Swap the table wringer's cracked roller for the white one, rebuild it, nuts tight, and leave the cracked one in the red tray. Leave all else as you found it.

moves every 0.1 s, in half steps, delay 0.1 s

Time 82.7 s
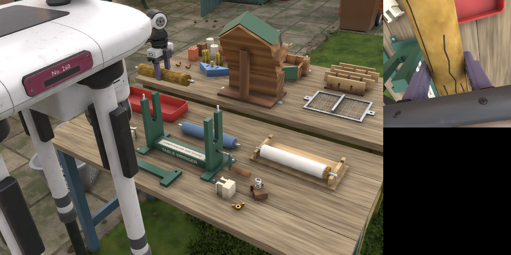C532 R458655592500600500558500581047e384606540

R411536572
R411534572502498500500
R413536572
R417534570502498500500
R434528556
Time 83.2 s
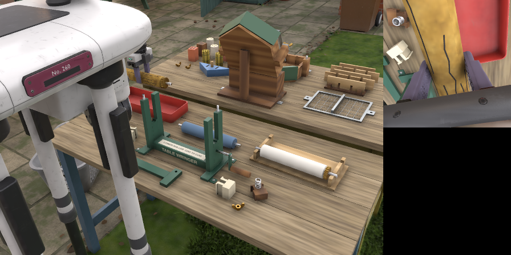C532 R434666612501600500556500583047e381612539

R451518539
R477506520
R494498506500500500500
R502496500
hold
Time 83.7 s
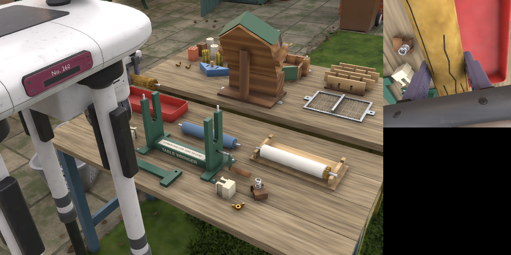C532 R422671621501600500556500583047e382615540

R504498504
R516514523504500496500
R533532544508500495500
R540548557511498493500
R540558559513498493500
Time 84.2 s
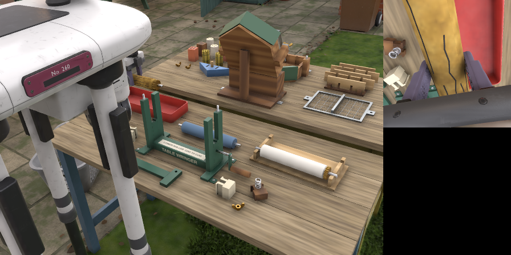C532 R426674626503600502556496583047e386618543

R535568551513500493500
R527574540510500495500
R518578527506500496500
R511580515
R504574506
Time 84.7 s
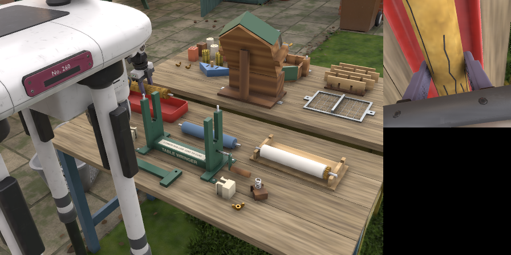C532 R434694638509599511555486583047e396629548

R502562502
R498546500
R500532498502500500510
R500516498502500500509
hold
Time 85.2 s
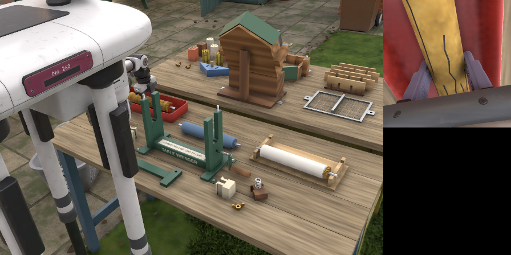C532 R435710639509599512555486583047e400637548

hold
R500500500
hold
hold
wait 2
R498470496
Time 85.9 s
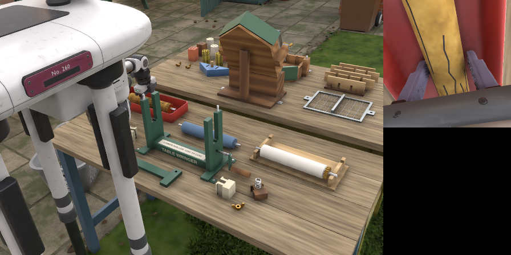C532 R435710639509599512555485582056e400637548

R497442492500500500510
R503442488
R521462481
R553474464498500500500
R580476443
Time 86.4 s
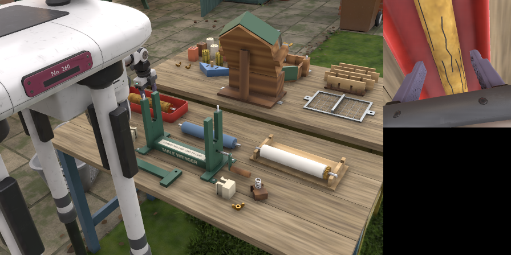C532 R438699636508599512555485582066e395632547

R599474431498502500500e496492500
R605476429496502502500
R609478429
R609480427496502502500
R607480427496502502500
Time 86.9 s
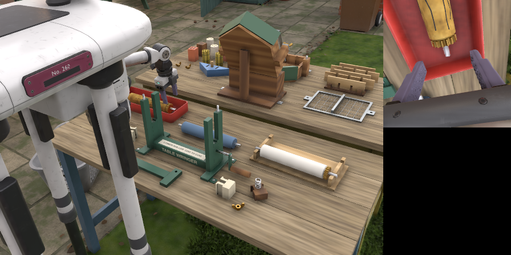C532 R465693617507599510556487582066e396628548

R609482429496502502500
R609484429496502502500
R609484429496502502500
R609486429496502502500
R611490430498502502500
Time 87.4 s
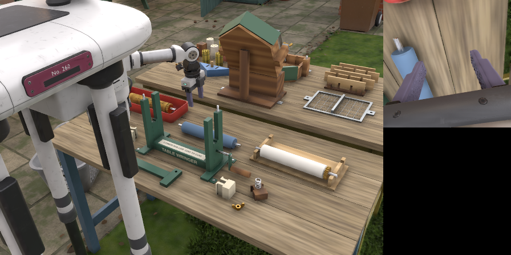C532 R494688598505600507557491582066e409625553

R611492432498502504500e587500516
R611494432496502504500
R611496432496502502500
R611496434498502502500
R613500434498502502500
